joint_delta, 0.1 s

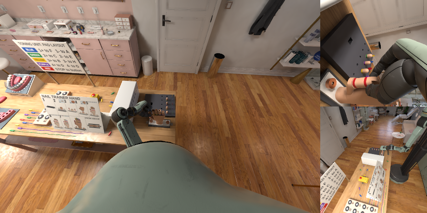R joints -26 6 111 -52 -94 14, 549 24 1004, -6 -60 -80, 96 -24 11, 4, tips 17 41 148, 21 73 150, 8 54 76, -13 52 68. Torso joints 753. Base. Head -6 55. Camera 99 -7 1722, 57 -6 -82, -10 -99 0

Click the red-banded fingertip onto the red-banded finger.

R503495502505504496496t506532486i507466484m500500500r500500500 T499 B500500500 E499500
